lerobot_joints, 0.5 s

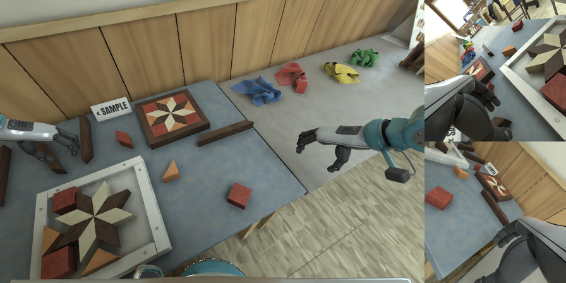R joints 56 83 -62 127 79 -46 -1, 401 -279 103, 0 0 -100, 71 71 0, 71, tips 15 3 124, 21 90 126, 4 90 126. L joints 18 65 -2 93 98 -82 -60, 423 421 89, -1 0 -100, -43 90 0, 43, tips 15 -18 125, 21 -75 125, 4 -76 125. Torso joints 311. Base. Camera 141 0 518, 61 0 -80, 0 -100 0
{"right_j1.pos": 56.1, "right_j2.pos": 82.7, "right_j3.pos": -62.2, "right_j4.pos": 127.5, "right_j5.pos": 79.0, "right_j6.pos": -45.6, "right_j7.pos": -1.0, "right_grip.pos": 74, "right_thumb_x.pos": 15.0, "right_thumb_y.pos": 3.5, "right_thumb_z.pos": 124.4, "right_index_x.pos": 20.7, "right_index_y.pos": 89.8, "right_index_z.pos": 125.5, "right_middle_x.pos": 3.7, "right_middle_y.pos": 89.9, "right_middle_z.pos": 125.6, "left_j1.pos": 17.8, "left_j2.pos": 64.9, "left_j3.pos": -2.3, "left_j4.pos": 92.9, "left_j5.pos": 97.6, "left_j6.pos": -81.7, "left_j7.pos": -60.0, "left_grip.pos": 45, "left_thumb_x.pos": 15.0, "left_thumb_y.pos": -17.7, "left_thumb_z.pos": 124.7, "left_index_x.pos": 21.5, "left_index_y.pos": -75.2, "left_index_z.pos": 125.2, "left_middle_x.pos": 3.7, "left_middle_y.pos": -76.2, "left_middle_z.pos": 125.4, "t1.pos": 310.7, "forward.pos": 0.0, "left.pos": 0.0, "turn_left.pos": 0.0}

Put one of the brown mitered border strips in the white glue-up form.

{"right_j1.pos": 56.1, "right_j2.pos": 82.8, "right_j3.pos": -62.2, "right_j4.pos": 127.5, "right_j5.pos": 79.0, "right_j6.pos": -45.5, "right_j7.pos": -1.1, "right_grip.pos": 74, "right_thumb_x.pos": 15.0, "right_thumb_y.pos": 3.1, "right_thumb_z.pos": 124.1, "right_index_x.pos": 20.6, "right_index_y.pos": 90.4, "right_index_z.pos": 125.5, "right_middle_x.pos": 3.7, "right_middle_y.pos": 89.7, "right_middle_z.pos": 125.6, "left_j1.pos": 56.0, "left_j2.pos": 47.5, "left_j3.pos": -21.9, "left_j4.pos": 53.6, "left_j5.pos": 83.9, "left_j6.pos": -90.1, "left_j7.pos": -75.3, "left_grip.pos": 45, "left_thumb_x.pos": 15.1, "left_thumb_y.pos": -17.5, "left_thumb_z.pos": 124.7, "left_index_x.pos": 21.4, "left_index_y.pos": -75.2, "left_index_z.pos": 125.2, "left_middle_x.pos": 3.7, "left_middle_y.pos": -76.3, "left_middle_z.pos": 125.4, "t1.pos": 310.6, "forward.pos": 0.0, "left.pos": 0.0, "turn_left.pos": 0.0}
